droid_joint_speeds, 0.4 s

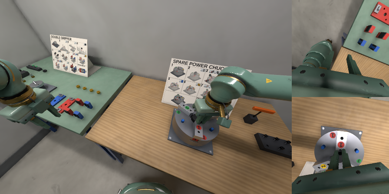R joints 107 59 -103 130 -121 100 -141, 374 -237 156, 0 -1 -100, -1 100 -1, 11. L joints 107 86 -94 129 132 -115 -19, 348 376 196, -1 0 -100, 99 -17 -1, 42. Torso joints 320. Base. Camera 153 1 537, 69 1 -72, 1 -100 0

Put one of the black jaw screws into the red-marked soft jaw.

[-0.05, 0.00, -0.02, -0.01, -0.04, -0.05, 0.02, 1.00, 0.00, 0.00, 0.00, 0.00, 0.00, 0.00, 0.00, 0.62, 0.000, 0.000, 0.000, 0.000]
